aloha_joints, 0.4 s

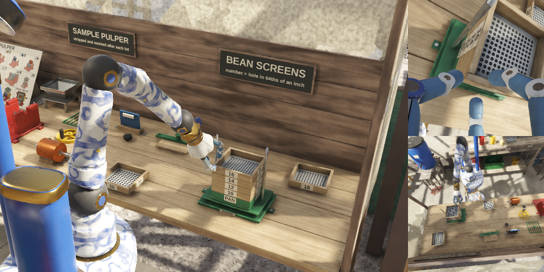R joints 16 8 -19 129 44 9 32, 468 -256 1001, 54 -28 -80, -33 -94 11, 34, tips 0 -25 147, 22 13 146, -22 13 147. Torso joints 519. Base. Camera -932 -564 1859, 86 21 -47, 25 -97 3
[0.286, 0.136, -0.331, 2.245, 0.767, 0.165, 0.553, 0.24, 0.000, -0.025, 0.147, 0.022, 0.013, 0.146, -0.022, 0.013, 0.147, 0.519, 0.000, 0.000, 0.000]

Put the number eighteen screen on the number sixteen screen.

[0.249, 0.109, -0.373, 2.261, 0.702, 0.174, 0.611, 0.24, 0.000, -0.025, 0.147, 0.022, 0.013, 0.146, -0.022, 0.013, 0.147, 0.519, 0.000, 0.000, 0.000]
